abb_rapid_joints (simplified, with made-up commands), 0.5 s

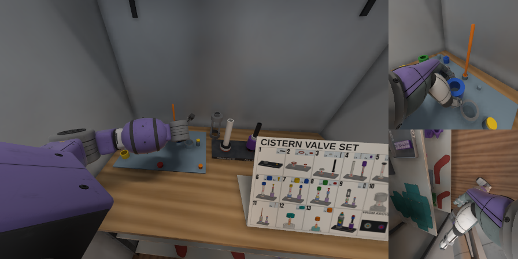R joints -22 30 -9 104 -101 43 -116, 140 -107 677, 11 99 -13, 17 -14 -97, 96, tips 15 -12 123, 21 106 124, 4 106 125, -13 107 122. L joints 62 62 -52 108 19 -94 144, 525 411 898, 53 4 -85, 8 -100 0, 46, tips 15 -15 125, 24 -76 125, 6 -77 125, -10 -42 57. Torso joints 440. Base. Head 35 37. Camera 154 50 1337, 65 45 -61, 57 -82 0
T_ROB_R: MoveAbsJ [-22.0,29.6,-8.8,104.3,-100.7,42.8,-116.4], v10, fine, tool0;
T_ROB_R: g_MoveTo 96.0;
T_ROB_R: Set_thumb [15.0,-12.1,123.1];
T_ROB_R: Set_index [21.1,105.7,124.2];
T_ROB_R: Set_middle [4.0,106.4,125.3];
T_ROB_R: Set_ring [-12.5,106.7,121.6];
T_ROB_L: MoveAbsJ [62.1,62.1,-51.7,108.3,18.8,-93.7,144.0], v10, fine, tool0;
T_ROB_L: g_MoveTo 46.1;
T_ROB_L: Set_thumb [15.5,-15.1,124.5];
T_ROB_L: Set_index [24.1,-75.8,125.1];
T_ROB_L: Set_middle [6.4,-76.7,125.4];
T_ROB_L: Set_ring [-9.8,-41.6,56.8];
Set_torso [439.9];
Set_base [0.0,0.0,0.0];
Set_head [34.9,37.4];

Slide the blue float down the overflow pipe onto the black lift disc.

T_ROB_R: Set_thumb [14.9,-12.0,123.1];
T_ROB_R: Set_index [21.1,105.6,124.3];
T_ROB_R: Set_middle [3.9,106.3,125.3];
T_ROB_R: Set_ring [-12.6,106.7,121.6];
T_ROB_L: MoveAbsJ [73.4,53.0,-51.1,112.7,20.9,-101.2,130.2], v300, fine, tool0;
T_ROB_L: g_MoveTo 31.4;
T_ROB_L: Set_thumb [15.3,-23.8,123.5];
T_ROB_L: Set_index [23.7,-71.2,124.5];
T_ROB_L: Set_middle [6.3,-72.8,124.0];
T_ROB_L: Set_ring [-10.8,-42.8,55.4];
Set_base [0.1,-0.1,0.0];
